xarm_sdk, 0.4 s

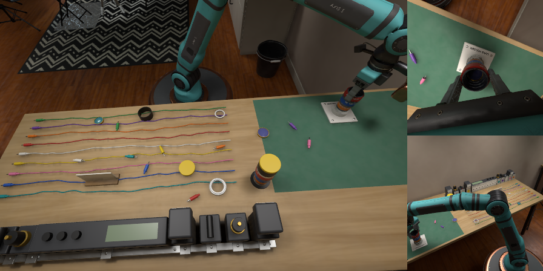R 445 685 874, 0 0 -100, -60 80 0, 58. Base. Camera 961 160 1432, -52 -5 -85, -2 100 -5
arm.set_servo_cartesian([445.4, 684.5, 874.0, 179.8, -0.1, -143.2])
arm.set_gripper_position(448)
base.move(0.0, 0.0, 0.0)

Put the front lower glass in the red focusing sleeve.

arm.set_servo_cartesian([445.3, 685.0, 881.6, 179.9, 0.0, -143.2])
arm.set_gripper_position(526)
base.move(-0.1, -0.1, 0.0)
